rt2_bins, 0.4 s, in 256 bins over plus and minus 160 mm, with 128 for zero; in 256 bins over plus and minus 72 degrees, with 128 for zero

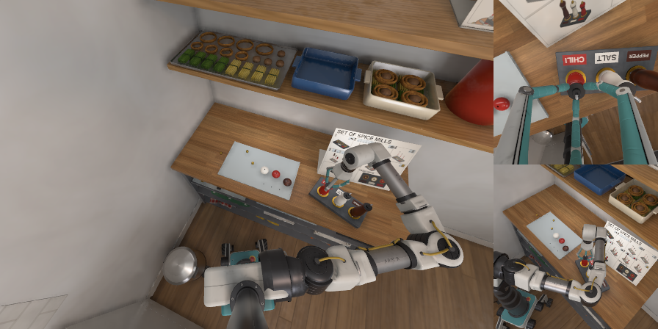R 386 -482 127, -1 -1 -100, -98 -18 1, 32, tips 0 -21 199, 20 13 199, -19 11 199. Base. Camera 67 -18 1011, 48 -4 -87, -10 -100 -1

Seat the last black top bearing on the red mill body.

0 128 128 127 128 128 128 230 128 128 128 128 128 128 128 128 128 128 128 128
